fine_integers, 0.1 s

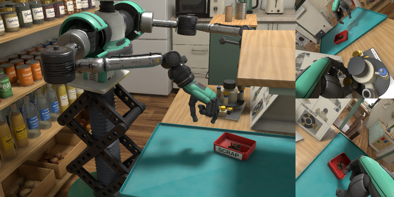R 533 -327 103, 1 -1 -100, 100 5 0, 24, tips 15 19 125, 15 75 125, 6 43 74, -10 40 66, -21 39 59. L 627 14 94, 0 1 -100, -13 99 1, 6, tips 22 -32 124, 27 -61 125, 6 -44 70, -10 -40 61, -20 -39 56. Base. Camera 685 -1207 558, -33 86 -39, 94 34 -5
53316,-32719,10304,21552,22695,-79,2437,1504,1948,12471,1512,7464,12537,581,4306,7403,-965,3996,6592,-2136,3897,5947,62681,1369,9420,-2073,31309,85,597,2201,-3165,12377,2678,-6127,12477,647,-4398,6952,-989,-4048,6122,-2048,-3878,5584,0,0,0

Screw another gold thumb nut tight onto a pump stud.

53301,-32757,10296,21554,22700,-66,2434,1492,1980,12472,1495,7456,12566,572,4322,7377,-969,3987,6591,-2131,3907,5964,62726,1371,9375,1001,31323,113,0,1648,-5762,11375,2015,-3927,11474,647,-4397,6656,-1005,-4054,5949,-1986,-3970,5400,-33,2,4
